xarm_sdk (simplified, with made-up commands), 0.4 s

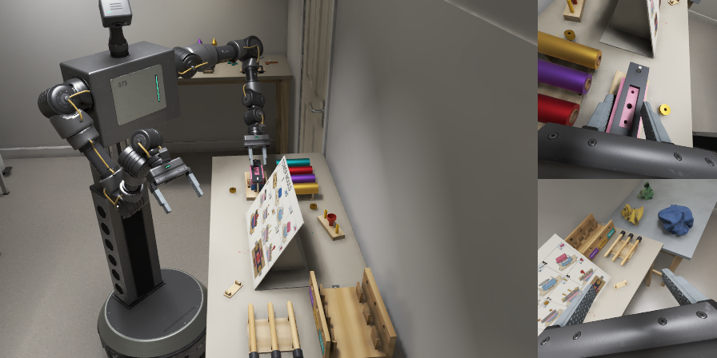R 556 -200 1198, 73 -6 -68, -8 -100 0, 106. L 330 406 975, 50 -48 -72, -67 -74 2, 45. Base. Camera 1453 -922 1968, -53 66 -53, 78 63 0
right.set_servo_cartesian([555.6, -199.6, 1197.5, -179.9, -47.4, -4.7])
right.set_gripper_position(822)
left.set_servo_cartesian([330.1, 406.1, 975.0, 178.0, -43.7, -41.0])
left.set_gripper_position(350)
base.move(0.0, 0.0, 0.0)

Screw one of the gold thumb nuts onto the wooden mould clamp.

right.set_servo_cartesian([556.0, -199.9, 1197.2, -179.9, -47.3, -4.7])
left.set_servo_cartesian([421.7, 412.1, 989.0, 168.1, -33.9, -2.4])
left.set_gripper_position(347)
